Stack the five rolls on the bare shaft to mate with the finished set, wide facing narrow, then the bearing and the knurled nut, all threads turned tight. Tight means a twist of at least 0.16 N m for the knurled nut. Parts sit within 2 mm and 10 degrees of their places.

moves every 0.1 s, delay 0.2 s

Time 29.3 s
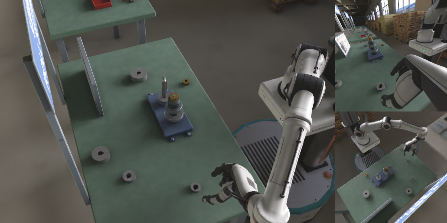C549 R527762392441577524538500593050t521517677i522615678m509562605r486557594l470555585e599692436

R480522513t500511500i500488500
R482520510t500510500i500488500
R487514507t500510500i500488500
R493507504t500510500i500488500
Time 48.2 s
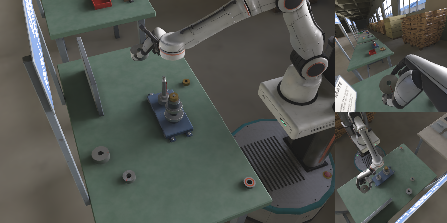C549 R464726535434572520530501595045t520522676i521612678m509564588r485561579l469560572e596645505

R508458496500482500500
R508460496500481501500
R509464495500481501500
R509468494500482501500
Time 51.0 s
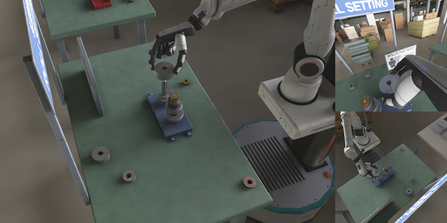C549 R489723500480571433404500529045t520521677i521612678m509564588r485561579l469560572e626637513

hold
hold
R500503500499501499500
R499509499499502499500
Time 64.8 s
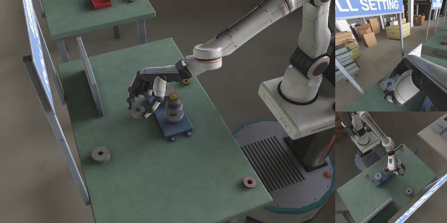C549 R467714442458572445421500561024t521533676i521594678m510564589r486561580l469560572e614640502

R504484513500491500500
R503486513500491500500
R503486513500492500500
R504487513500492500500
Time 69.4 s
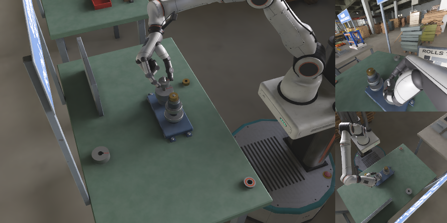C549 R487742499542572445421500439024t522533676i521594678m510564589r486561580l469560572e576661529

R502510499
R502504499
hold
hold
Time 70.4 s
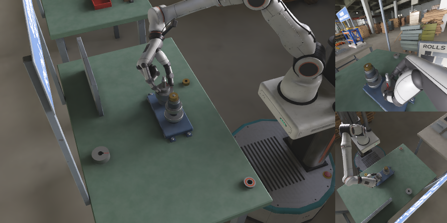C549 R487745499542572444420500440027t522531676i521595678m510564589r486561580l469560572e576660529

R499462503500506500500t500490500i500513500m499499508r500496505l500498505
R499463502500506500500t500485500i500517500m499499508r500497509l501497508
R495464498500507500500t500483500i500518500m499500509r500499505l501498507
R489470490500508500500t500482500i501517500m500499508r500500503l501500504
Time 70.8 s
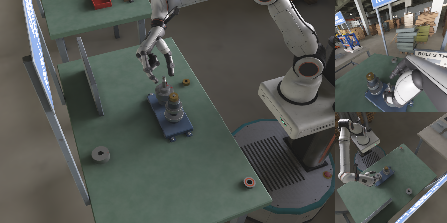C549 R486730500536572441415500447038t522525676i521606678m509563595r486558583l469558576e584654528

R480486477500509500500t500484500i501516500r500500503l501500502
R473503466500509500500t500490500m500500503l500500503
R471514462500509500500t500497500i500505500m500500502r500500503l501499503
R470515461500509501500r500500503
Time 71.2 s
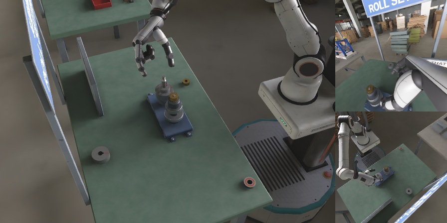C549 R477721491529572437409501459071t521502676i522629678m509562604r486557590l469556582e585653524

R470516461500510501500t500501500r500500503
R470518461500510501500l500500501
R471520462500510501500
R472521463500510502500
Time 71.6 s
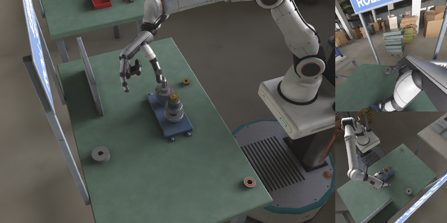C549 R465728477522572434405502470072t521503676i522630678m509562606r486557593l470556584e579656518

R471522462500510502500
R472523463500510501500
R472524463500510501500
R473524465500510502500
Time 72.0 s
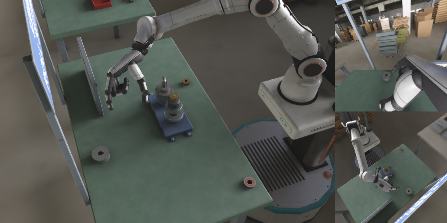C549 R449738459512572432401502484072t521503676i522630678m509562606r486557594l469556585e572662512

R473525464500510502500
R473526464500510501500
R474526466500510501500
R477523470500509501500
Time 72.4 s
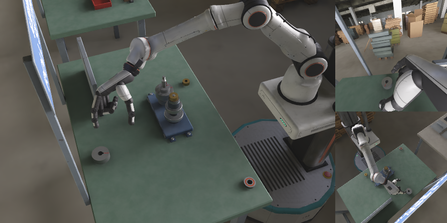C549 R438747446504572431400501495072t521503676i522630678m509562606r486557594l469556585e565670504

R483517477500507501500
R489511485500505502500
R495505493
hold
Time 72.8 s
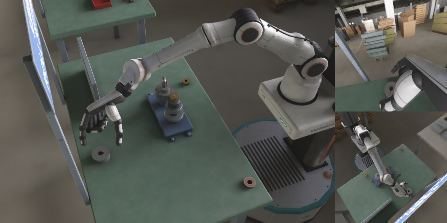C549 R429756434497572431400501505072t521503676i522630678m509562606r486557594l469556585e560678498

R500500500
hold
hold
hold
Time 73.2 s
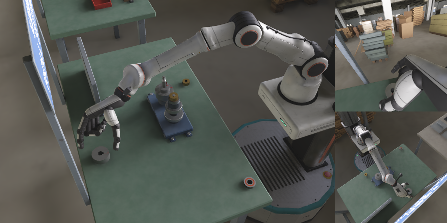C549 R427757433495572431400500507072t521503676i522630678m509562606r486557594l469556585e560678497

hold
R501499501
R501499502
hold
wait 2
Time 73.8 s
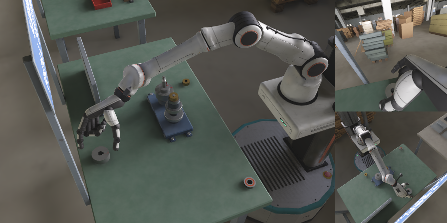C549 R427757433495572431400500507072t521503676i522630678m509562606r486557594l469556585e560678497

R501507502t500507500i500495500
R500516503t500512500i500490500
R500524504t500513500i500489500
R500526503500500500500t500512500i500489500
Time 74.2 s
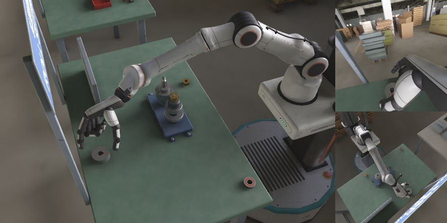C549 R427760434495572431400500507064t521508676i522625678m509562606r486557594l469556585e559680497

R500523502t500511500i500489500
R501517501t500510500i500488500
R501508501t500509500i500488500
Rt500497500i500488500
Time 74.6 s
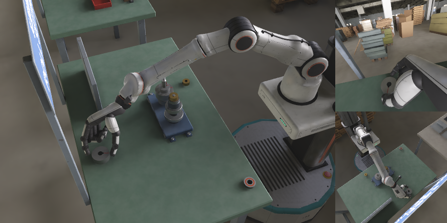C549 R427771435496572431400500507042t522523676i522611678m509562606r486557594l469556585e556684497

Rt500501500i500497500
Rt500511499i501490498m500500496r500500497l501500497
Rt501523497i502483496m500499495r500500496l501501496
Rt501524496i502481496r500500496
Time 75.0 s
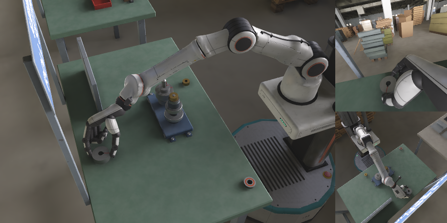C549 R427771435495572431400500507040t522522677i522605678m509562605r486557593l470556584e556684497

Rt501526495i502477495m500500495r500500496l501501496
Rm500500495r500500496
Rr500501496l501501497
Rt501524496m500500496r500501496l500501497
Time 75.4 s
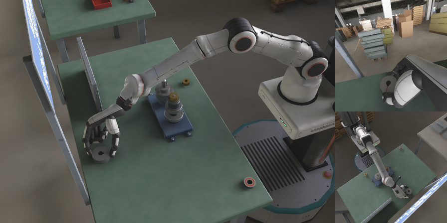C549 R427771435495572431400500507037t522525677i521605678m509561597r486557587l470557579e556684497

Rm500500496r500501496l500501497
hold
Rm500501496r499501496l500501497
hold
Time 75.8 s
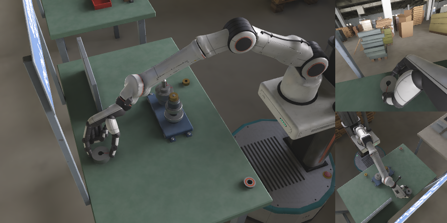C549 R427771435495572431400500507037t521524677i521605678m509561593r486558583l470558576e556684497

hold
R502489501500499500500m500502498r500502498l500501498
R504479504500498500500
R510468512499497500500
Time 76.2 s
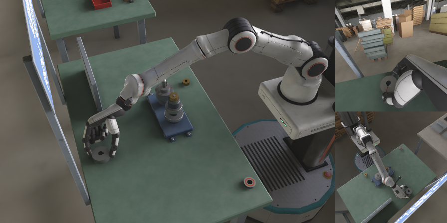C549 R428770435496572431400501506038t519525677i521605678m509563589r486560580l469560573e556684498

R518462522500496500500
R524463529500496500500
R527465532500496500500
R529469533500495499500
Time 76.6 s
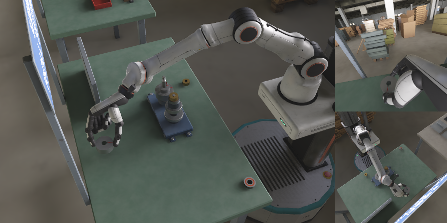C549 R434757443498572431400500502039t519525677i521605678m509564589r486560579l469560572e563672502

R529468533500495499500
R529467534500495499500
R529467533500494499500t505524496r499501500
R529468533500494499500
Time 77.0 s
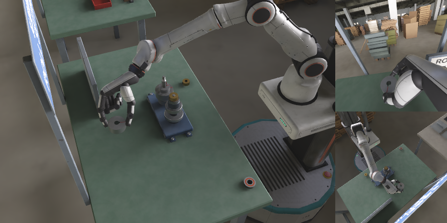C549 R446744456502572431400500497039t519525677i521605678m509564589r486560579l469560572e573660509

R529469533500494499500
R529471534500494499500
R530473535500495499500
R532475537499495499500
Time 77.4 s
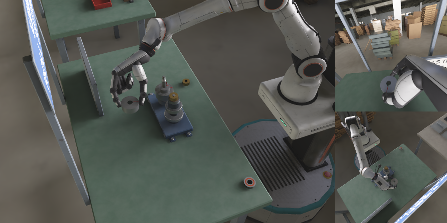C549 R459732470507572431401500490039t520524677i521605678m509564589r485561579l469560572e584652515

R533478537499494499500
R533483538500494499500
R533488538500494499500
R532494537500494499500
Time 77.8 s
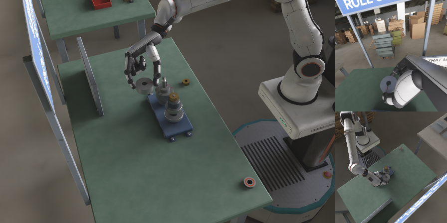C549 R475724488511572432401500483039t521524677i521605678m509564589r485561579l469560572e594647519

R530499534500495499500
R523501525500496499500
R515502516
R508500508500498499500
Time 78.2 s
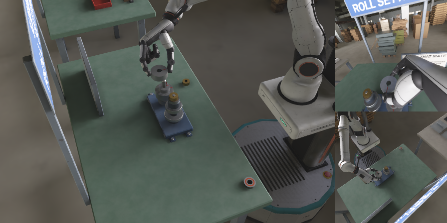C549 R485724499515573433402500478039t521524677i521605678m509564589r485561579l469560572e600644522

R503499503500498499500
hold
hold
hold
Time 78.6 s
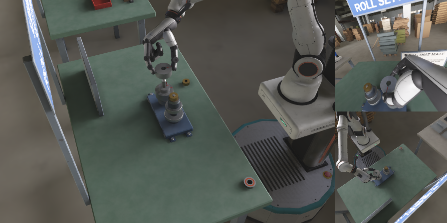C549 R487725501517572433403501476039t521524677i521605678m509564589r485561579l469560572e599645523

hold
R502497500
hold
hold
R501497500
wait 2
R501503499499500500500
R501508498498500499500
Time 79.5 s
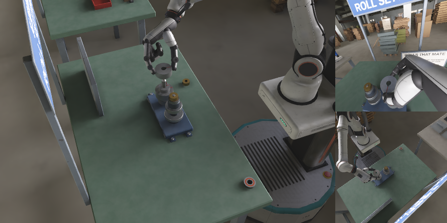C549 R487724501517572433403501476039t521524677i521605678m509564589r485561579l469560572e599645523

R501512498
R501512499
R501512500
R502512500
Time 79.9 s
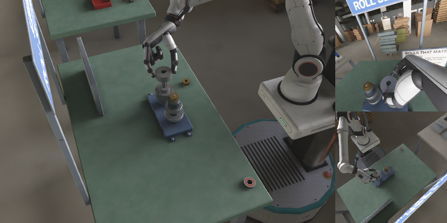C549 R487731500518571432403501476039t521524677i521605678m509564589r485561579l469560572e597646524

R502512500
R501513501
R501513500
R502513500
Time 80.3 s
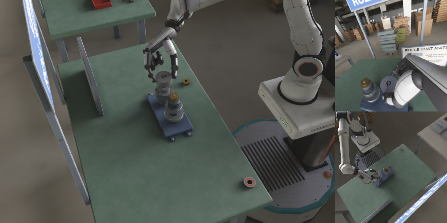C549 R487737500518571432403501476039t521524677i521605678m509564589r485561579l469560572e595647525

R502510500
R501507500
hold
R501498500
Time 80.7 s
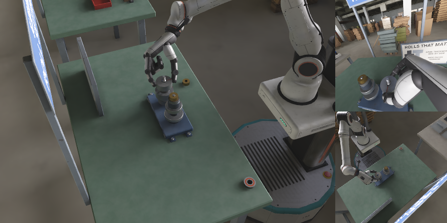C549 R487742500518571432403501476039t521524677i521605678m509564589r485561579l469560572e593648526

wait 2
R501499500t502521497i502483497
Rt502510500i501496501m500499502r500500501
Rt501488503i500514503m500499507r500499502l501499502
Rt499469501i499536500m500499508r500498505l500500504
Rt499467499i500540497m500498512r500498507l501497509
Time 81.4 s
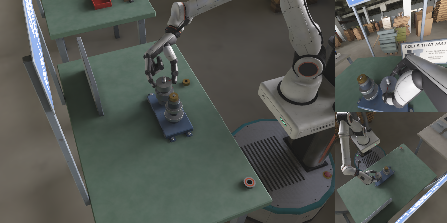C549 R487741500518571432403501476047t521520679i521612681m509563593r486560581l469559573e592648526

Rt501476497m500499511r500498506l501497509
Rt502486497i502510497r501496506l501497507
Rr501497505l501498504
Rr500499504l501500502
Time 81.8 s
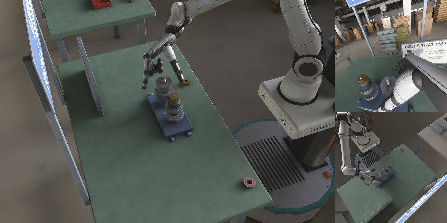C549 R487742500518571432403501476095t522487676i521645677m509562605r486556589l469556583e592648526

Rl501500502
R501495501501500500500t499506501i499496500r499502503
R500485505502500501500t499512501i499491500r500501502
R500474507504499501500t500516501i500491500
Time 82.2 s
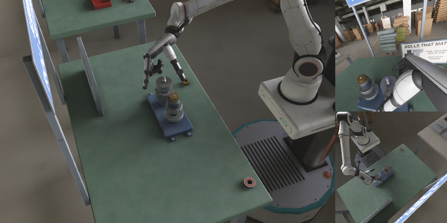C549 R487741500518571432403502476095t522485676i522642678m509562606r486556592l470556585e593648525

R502467507506498501500t500513500i500494498
R509467496508497502500t500512500i500493499
R522475477508497503500t500513500i500489500
R531483461508497503500t500513500i500487500
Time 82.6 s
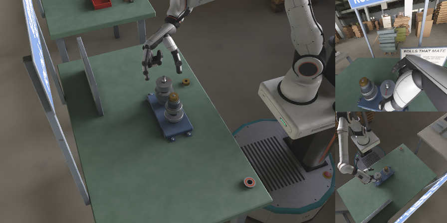C549 R488729502518577439403502474071t521503676i521630678m509562606r486557594l470556585e599645523

R534489457508498502500t500512500i500488500
R534493457508498502500t500509498i500488495
R534497456508497502500t500509493i500488487
R534501456508497503500t501509485i502488480
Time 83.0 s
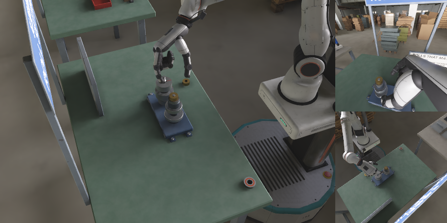C549 R503725483516585450404501471045t521520676i521611675m509562606r486557594l470556585e618638514

R533505457507497503500t501508484i501493486
R533510458507497503500t500503491i501497491
R532513459507497502500t501505492i500500499
R533516458507497502500i501499498
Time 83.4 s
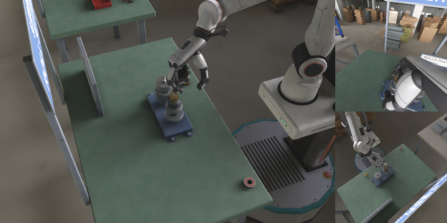C549 R515727467514591460405501468031t522529660i523602658m509562606r486557594l470556585e634637511

R531518460507497503500t502503495i500499499
R531521460507498503500t500500499
R530522461507498503500
R529522462506497503500t499500500
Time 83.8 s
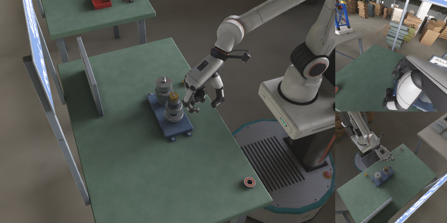C549 R529736449512595472407501464027t524532655i523601656m509562606r486557594l470556585e642637513

R527521465506498503500
R527521467505498502500
R524519469504498502500
R524518470505498502500
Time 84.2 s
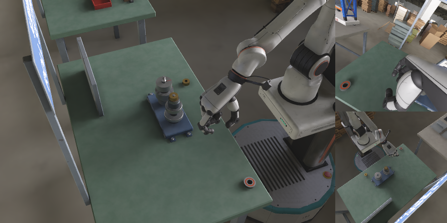C549 R540746434509598482408501461027t523532655i523601656m509562606r486557594l470556585e640637515

R523518470505499503500
R524519469505499503500
R524520469505498503500
R525520468505498502500
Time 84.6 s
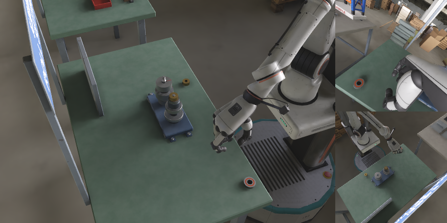C549 R550754421505599491409501459027t523532655i523601656m509562606r486557594l470556585e634637511

R525520468505498502500
R521516473504498502500
R514511483502499502500
R507505493
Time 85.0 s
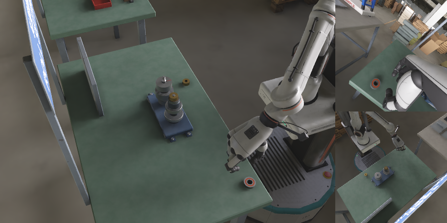C549 R560763408501600500410501456027t523532655i523601656m509562606r486557594l470556585e628638501

R502501499
hold
hold
hold
